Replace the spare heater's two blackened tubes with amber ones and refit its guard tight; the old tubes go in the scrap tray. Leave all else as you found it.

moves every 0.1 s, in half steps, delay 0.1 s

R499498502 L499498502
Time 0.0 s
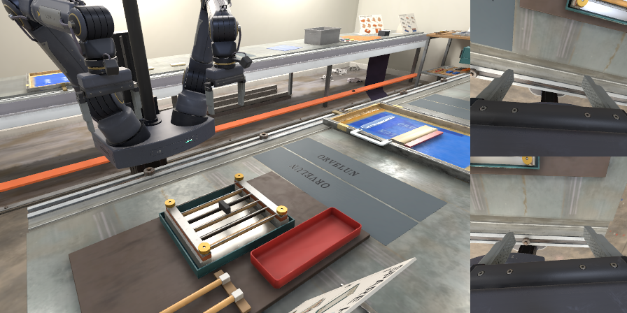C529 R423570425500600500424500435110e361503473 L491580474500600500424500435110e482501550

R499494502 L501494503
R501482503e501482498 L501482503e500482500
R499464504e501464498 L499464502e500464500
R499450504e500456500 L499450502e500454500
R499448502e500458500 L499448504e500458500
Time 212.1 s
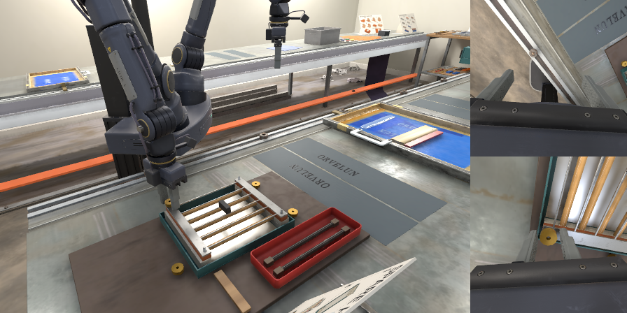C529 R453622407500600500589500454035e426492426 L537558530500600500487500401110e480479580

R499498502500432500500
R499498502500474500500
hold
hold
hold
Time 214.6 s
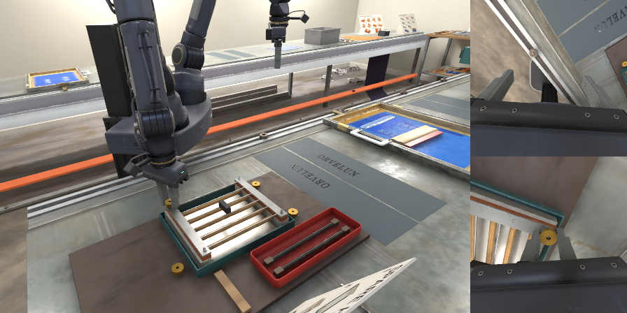C529 R453622407500600500420500560026e445489430 L537558530500600500487500401110e480479580

R497498501500622500500
R497498501500620500500
R497498501500610500510
R497498501500570500509
R497498501500526500500
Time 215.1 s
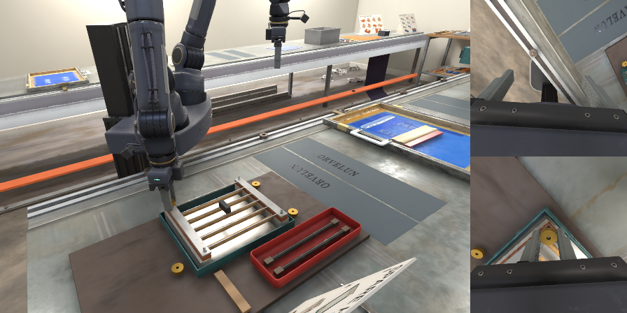C529 R453622407500600500517500599026e451489432 L537558530500600500487500401110e480479580

hold
hold
hold
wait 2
R498498503500452500500
R498498503500406500500
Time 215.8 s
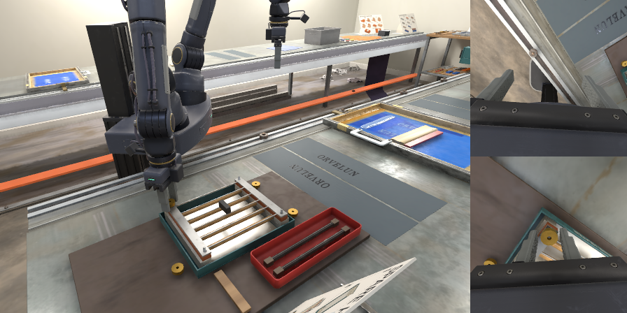C529 R453622407500600500528500596035e452489432 L537558530500600500487500401110e480479580

R498498503500390500500
R499498502500386500500
R499498502500388500500
R499498502500386500500
R499498502500386500500
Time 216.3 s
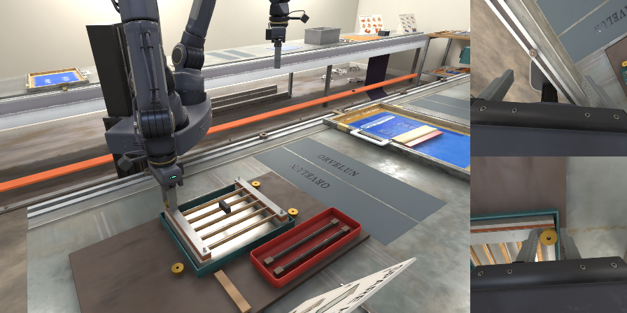C529 R453622407500600500436500577035e446489431 L537558530500600500487500401110e480479580

R499498502500386500500e469502492
R497498501500388500500
R496498502500388500500
R499500502500388500500
R499500502500386500500
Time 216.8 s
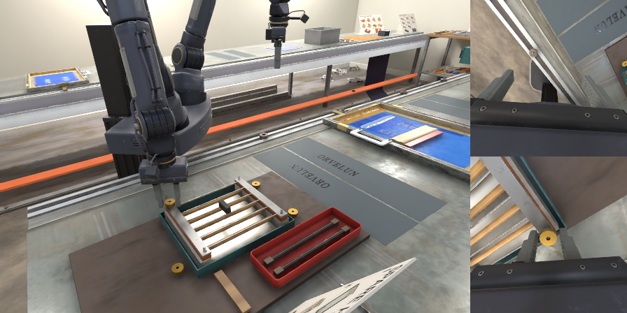C529 R453622407500600500402500481035e439489429 L537558530500600500487500401110e480479580

R499498502500386500500
R498498503500386500500
R498498503500384500500
R498498503500386500500
R499498502500386500500
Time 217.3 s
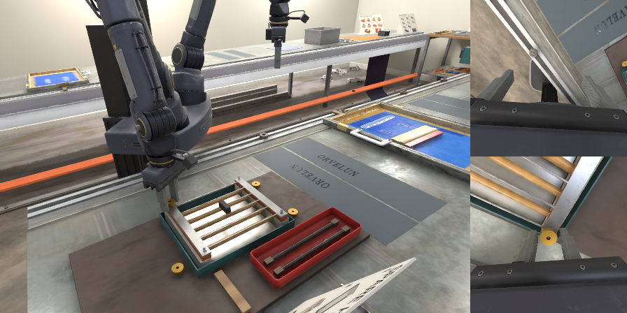C529 R453622407500600500469500405035e434490428 L537558530500600500487500401110e480479580

R499498502500386500500
R499498502500386500500
R499498502500388500500e474508493
R499498502500386500500
R496498502500388500500
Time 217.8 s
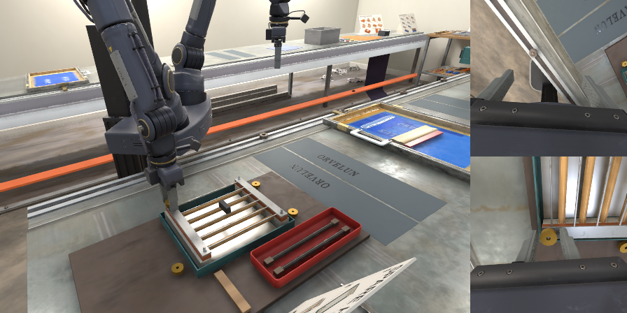C529 R453622407500600500568500427035e428491426 L537558530500600500487500401110e480479580

R498500503500384500500
R498500503501392498465
R499498502501434498500
R497498501498476499500
R499498502
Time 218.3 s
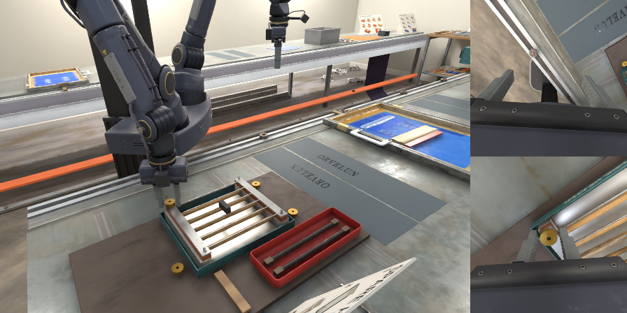C529 R453622407500600500599500511035e423493425 L537558530500600500487500401110e480479580

hold
hold
R498498503500510500500
R498498503500550500500
R498498503500594500500
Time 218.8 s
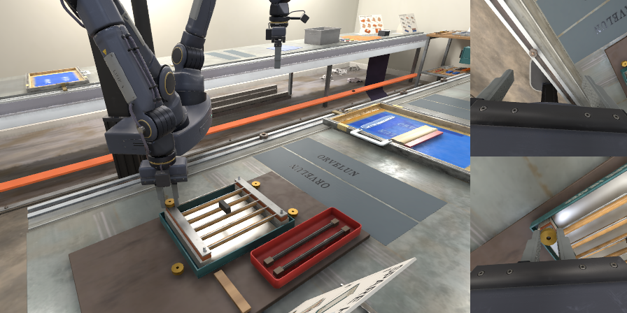C529 R453622407500600500600500504024e424492425 L537558530500600500487500401110e480479580

R498498503500616500500
R498498503500620500500
R498498503500622500500e517496504
R499498502500620500500
R499498502500622500500
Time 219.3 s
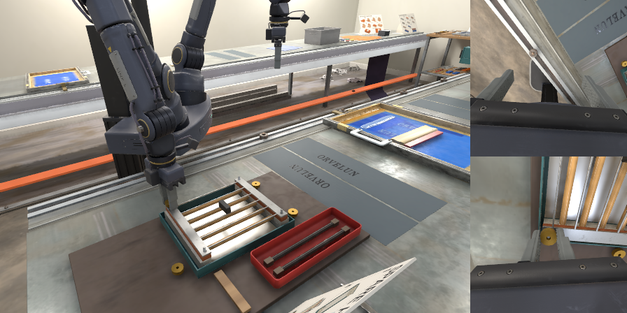C529 R453622407500600500561500421024e429491426 L537558530500600500487500401110e480479580

R499498502500618500500
R499498502500620500500
R499498502500620500500
R499498502500620500500
R499498502500620500500
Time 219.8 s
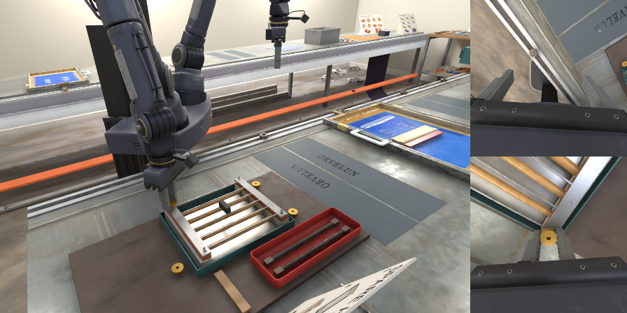C529 R453622407500600500455500411024e435490427 L537558530500600500487500401110e480479580

R499498502500620500500
R499498502500620500500
R499498502498618499500
R497498501498620499500
R497498501500618500500
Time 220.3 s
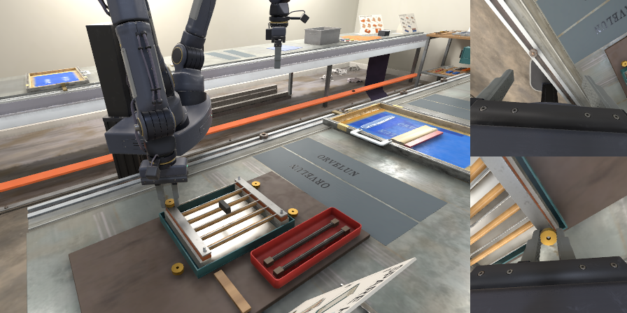C529 R453622407500600500401500513024e443489429 L537558530500600500487500401110e480479580

R497498501500620500500e518500505
R497498501500620500500
R497498501500620500500
R497498501500620500500
R497498501500610500511
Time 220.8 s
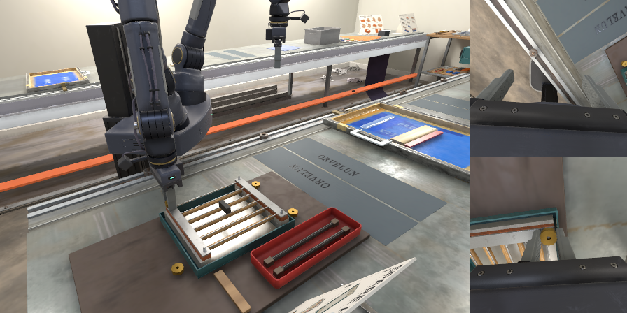C529 R453622407500600500469500595024e449489431 L537558530500600500487500401110e480479580

R497498501500568500500
hold
R496498502500504500500
R498498503
hold
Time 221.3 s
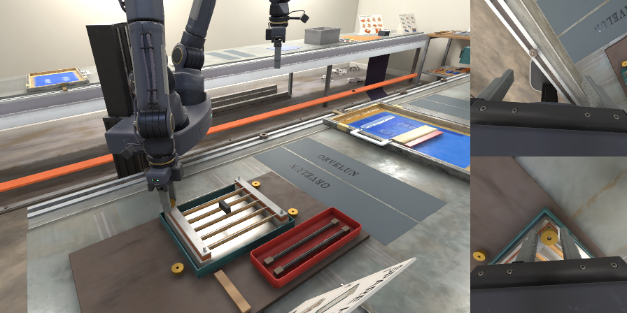C529 R453622407500600500511500599035e451489432 L537558530500600500487500401110e480479580

hold
R499498502500452500500
R499498502500404500500
R499498502500384500500
R499498502500386500500
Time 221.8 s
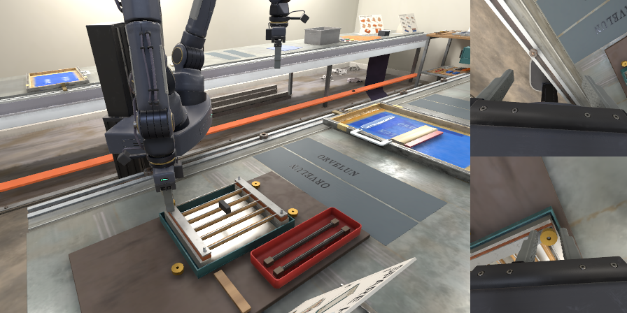C529 R453622407500600500466500594035e449489431 L537558530500600500487500401110e480479580

R499500502500384500500e470500490
R498500503500388500500
R498498503500384500500
R499498502500386500500
R499498502500386500500
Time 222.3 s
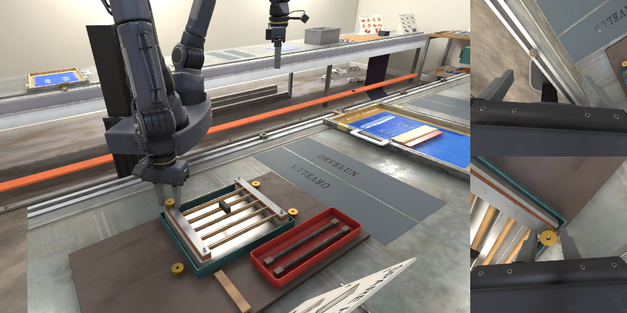C529 R453622407500600500400500505035e441489429 L537558530500600500487500401110e480479580

R499498502500386500500
R498498503500386500500
R498498503500388500500
R499498502501386498500
R497498501500386500500
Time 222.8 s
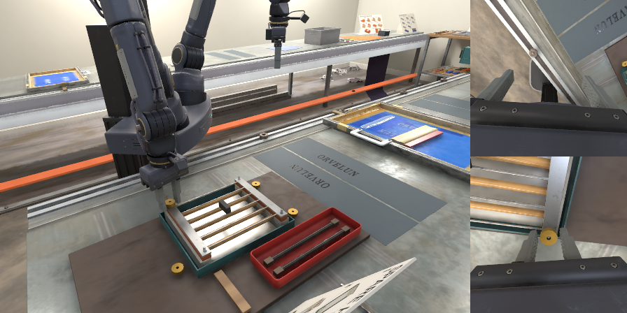C529 R453622407500600500449500414035e435490428 L537558530500600500487500401110e480479580

R497498501500388500500
R499498502500386500500
R499498502500388500500e474506493
R498498503500384500500
R498500503500384500500
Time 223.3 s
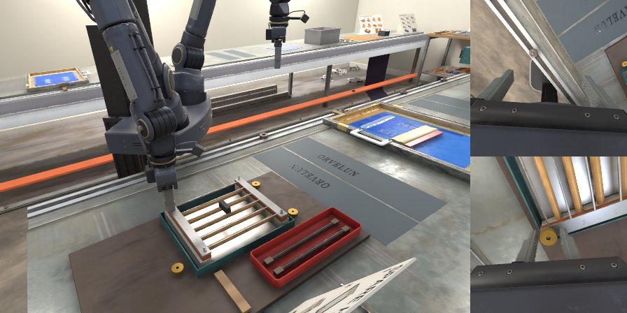C529 R453622407500600500551500414035e429491426 L537558530500600500487500401110e480479580

R499500502500388500500
R499498502501388498500
R499498502499394497465
R496498502498434499500
R498498503
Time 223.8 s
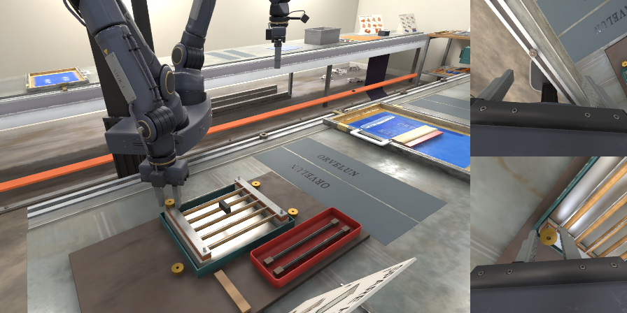C529 R453622407500600500599500486033e425492425 L537558530500600500487500401110e480479580

hold
R498498503500508500500
R498498503500550500500
R498498503500596500500
R498498503500618500500
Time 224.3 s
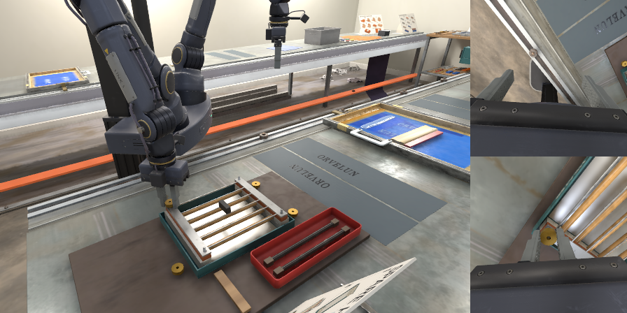C529 R453622407500600500594500465024e425492425 L537558530500600500487500401110e480479580

R498498503500618500500e517496504
R499498502500620500500
R499498502500620500500
R499498502500618500500
R499498502500622500500
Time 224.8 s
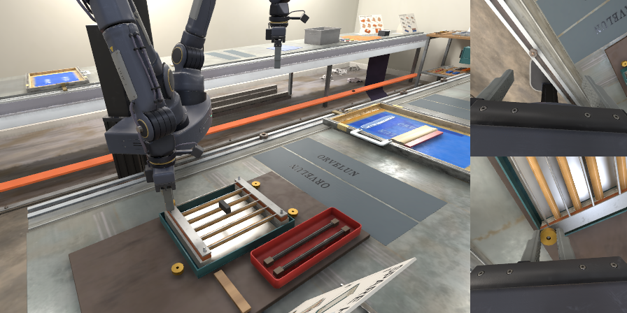C529 R453622407500600500499500400024e432490427 L537558530500600500487500401110e480479580

R499498502500620500500
R499498502500622500500
R499498502500620500500
R499498502500618500500
R499498502500620500500
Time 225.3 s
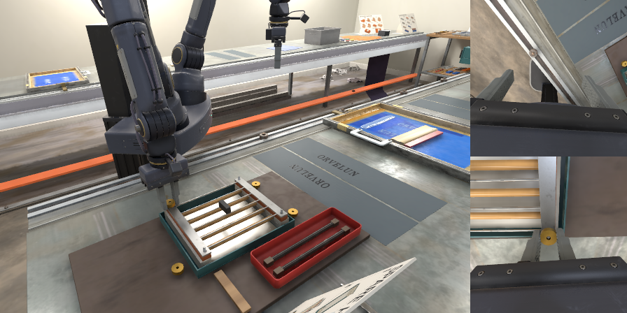C529 R453622407500600500410500457024e439489428 L537558530500600500487500401110e480479580

R499498502500622500500
R497498501500620500500e516498505
R497498501500618500500
R497498501500620500500
R497498501500620500500
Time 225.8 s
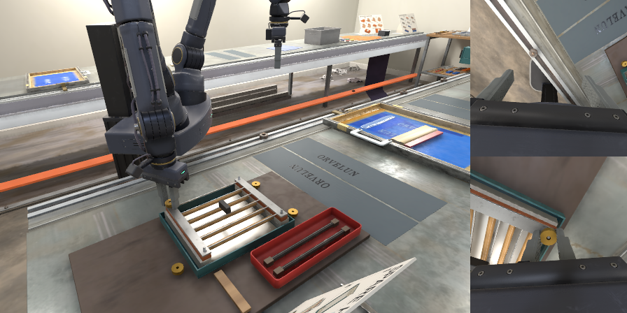C529 R453622407500600500422500563024e444489430 L537558530500600500487500401110e480479580

R497498501500620500500
R497498501500620500500
R497498501500622500500
R497498501500612500500
R497498501500572500500
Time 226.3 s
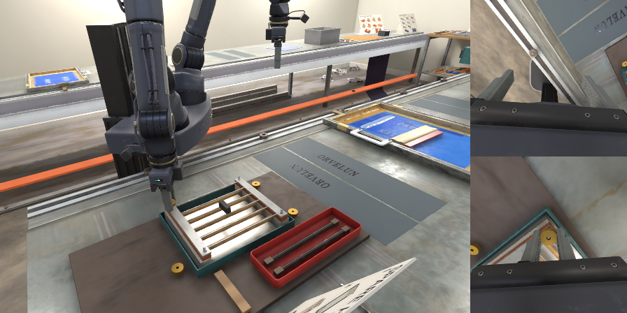C529 R453622407500600500510500600024e450489431 L537558530500600500487500401110e480479580

R497498501500528500500
hold
R497498501499506502500
hold
hold
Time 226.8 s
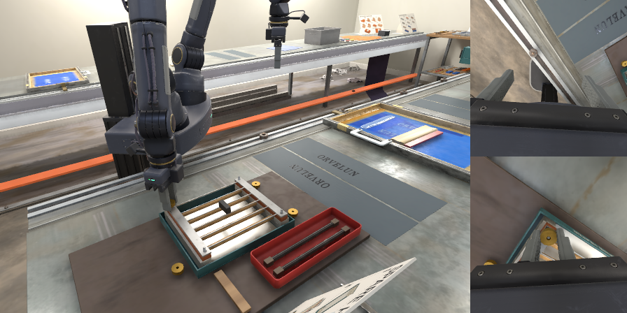C529 R453622407500600500530500595024e453489432 L537558530500600500487500401110e480479580

R499498502500504500518
hold
hold
hold
hold
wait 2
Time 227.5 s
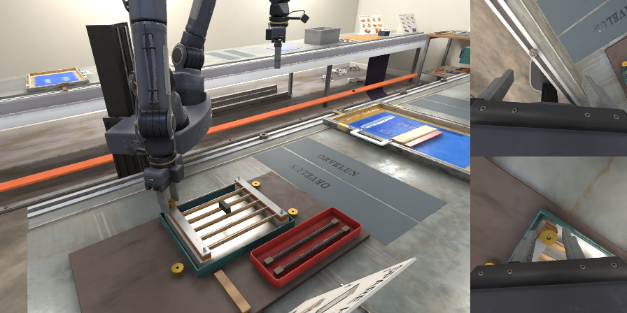C529 R453622407500600500531500595042e453489432 L537558530500600500487500401110e480479580

hold
R498474503
R502450501498494499500
R521436504498466499500e461462549
R543438504500436500500e460470543
R560458503500412500500
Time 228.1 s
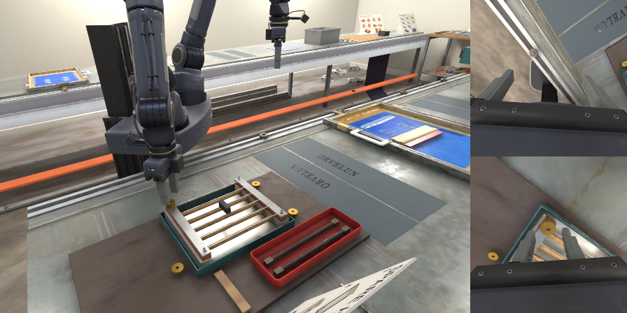C529 R457612407500600500515500599042e446482442 L537558530500600500487500401110e480479580

R570484503500400500500
R573496505500396500500
R574498503500392500500
R572498504500394500500
R573498505500394500497
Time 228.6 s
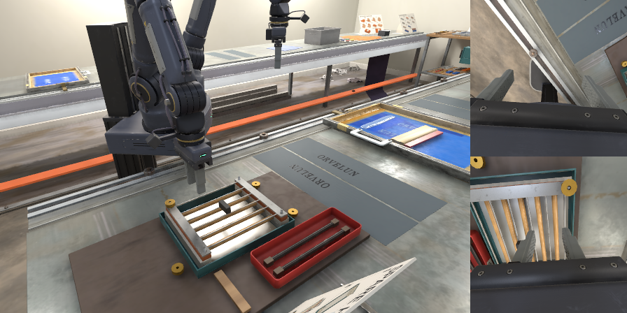C529 R474608407500600500436500577042e449483441 L537558530500600500487500401110e480479580

R573498505500394500500
R574498503500394500500
R572498504501396498500
R573498505501392498500
R574498503498392499500
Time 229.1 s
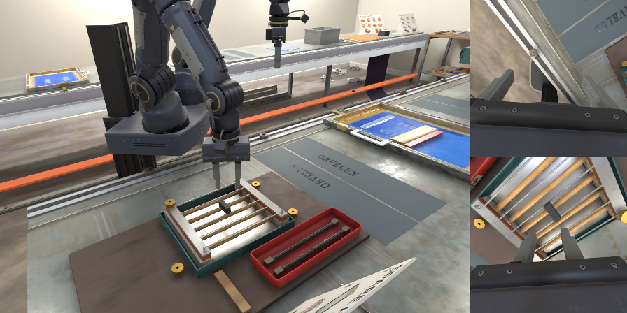C529 R496608408500600500402500478039e457488436 L537558530500600500487500401110e480479580

R574498503498394499500
R573498505500392500500
R572498504500394500500
R574498503499392497500e526534471
R573498505499394497500e526536471
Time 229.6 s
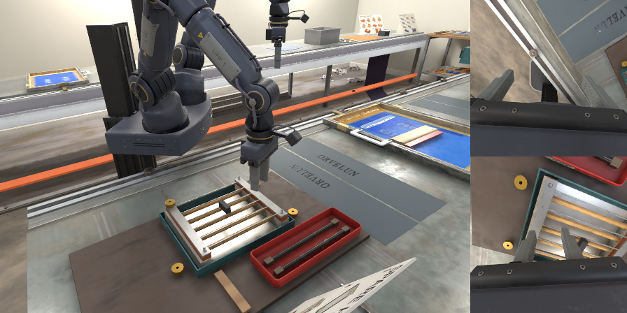C529 R516608408500600500465500406039e465496430 L537558530500600500487500401110e480479580

R573502505498392499500e532542473
R569512504500398500500
R553538503500422500500
R537562502498446499500
R518558502498474499500
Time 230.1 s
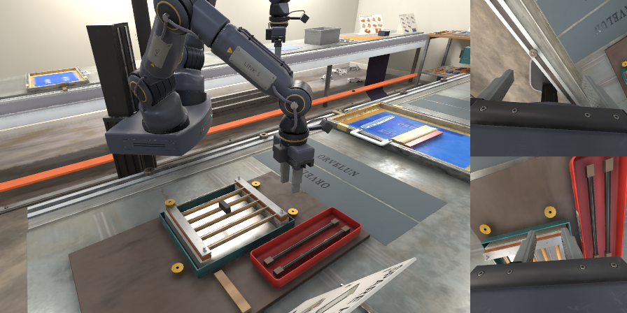C529 R533612409500600501545501411039e473506424 L537558530500600500487500401110e480479580

R503542502
R497520501
hold
hold
hold
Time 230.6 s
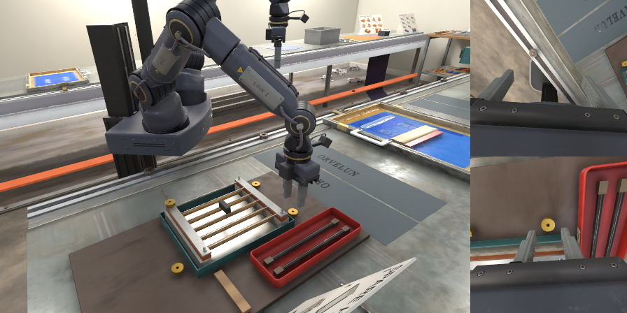C529 R535622409500600500555500416039e477512422 L537558530500600500487500401110e480479580

hold
R499514504500502500500
R499532504500506500500
R499542502500508500500
R499540502498506499500
R498532503
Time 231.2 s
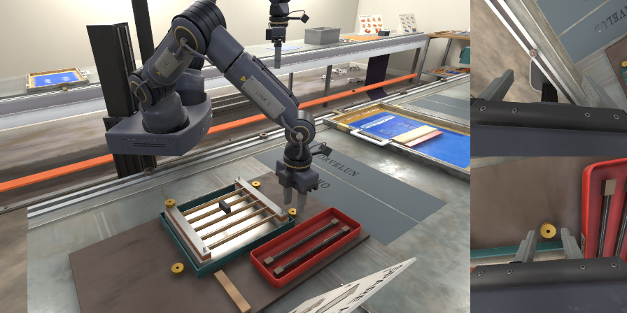C529 R535629409500600500551500414039e480515421 L537558530500600500487500401110e480479580

R498524503
R497514501
hold
R499498502
R498496503500500500461
hold
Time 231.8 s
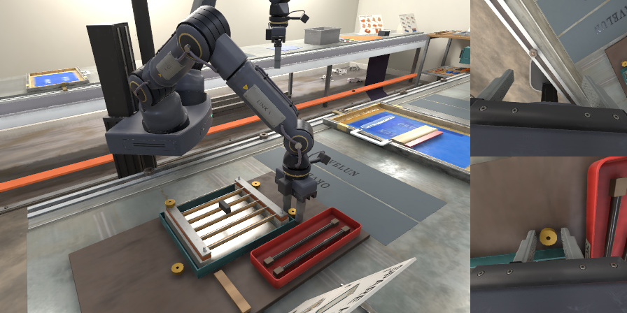C529 R535634409500600500551499414039e482519421 L537558530500600500487500401110e480479580

R499498502
hold
hold
hold
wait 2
R499476502
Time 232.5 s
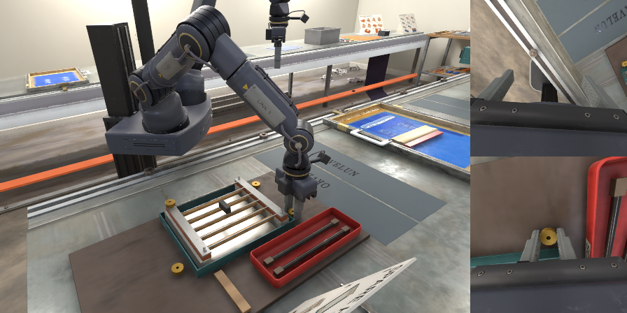C529 R535634409500600500551500414026e482519421 L537558530500600500487500401110e480479580

R499450502
R498426503
R497412501500496500500
R493412496500474500500
R488424490502446501500
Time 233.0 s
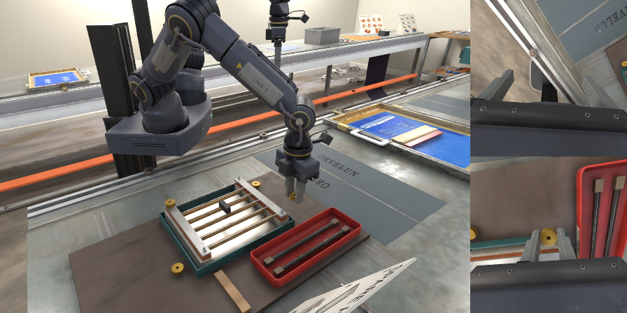C529 R535616409501600499557499418026e475508423 L537558530500600500487500401110e480479580

R482450484500422500500
R480474480500406500500
R478490476500398500500
R478496476500396500500
R479500477498398499500
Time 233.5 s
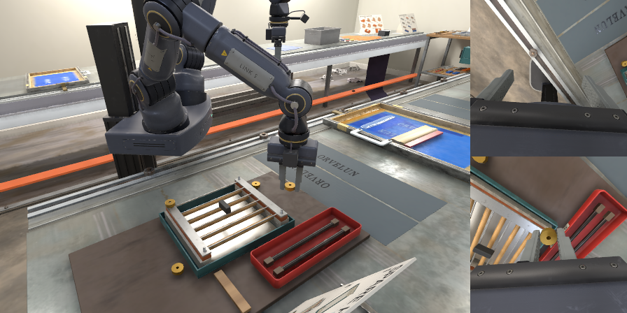C529 R530609403500600500598500480026e467507420 L537558530500600500487500401110e480479580

R480500480498400499500
R480500480500404500500e474516474
R481498481500414500500e478516476
R489498488498448499500e487510487
R494498498498480499500
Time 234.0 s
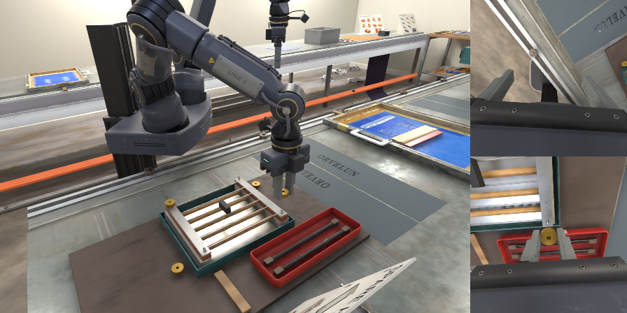C529 R526609397500600500580500561026e460510413 L537558530500600500487500401110e480479580

hold
hold
R499516502
R499536502
R499542502
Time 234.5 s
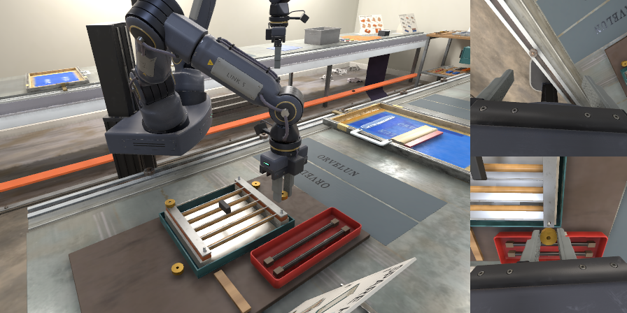C529 R525612397501600500577500563026e460511413 L537558530500600500487500401110e480479580

R499534502
R498526503
R498518503
R499516502
R499514502
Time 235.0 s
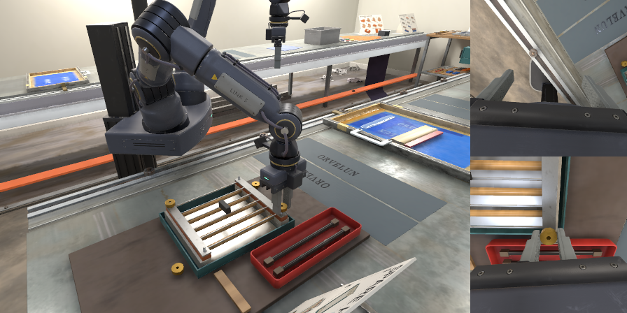C529 R526620397501600500577500563026e462515411 L537558530500600500487500401110e480479580

R499508502
hold
hold
R499504502500550500500
R499504502500600500500
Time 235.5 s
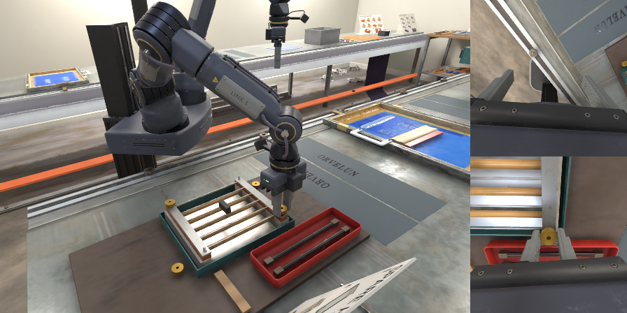C529 R526621397500600500585500552026e464516411 L537558530500600500487500401110e480479580

R499504502500620500500
R499504502500622500500
R499504502501622498500
R499504502501620498500
R499504502503622499500
